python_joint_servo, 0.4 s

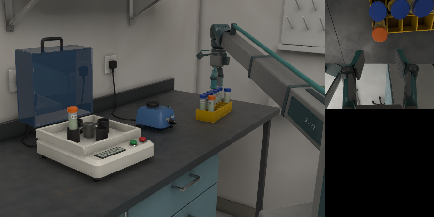R joints 4 103 237 268 0 -103 -44, 989 -72 172, 0 0 -100, 64 -77 0, 54. Torso joints 580. Base. Camera -575 704 527, 91 -31 -26, -31 -95 2
arm.servo_j([0.078, 1.790, 0.237, 0.268, 0.003, -1.793, -0.765])
arm.gripper.move(0.054)
torso.move(0.580)
base.move(0.000, 0.000, 0.000)

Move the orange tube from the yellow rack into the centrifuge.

arm.servo_j([0.062, 1.742, 0.241, 0.272, 0.004, -1.745, -0.802])
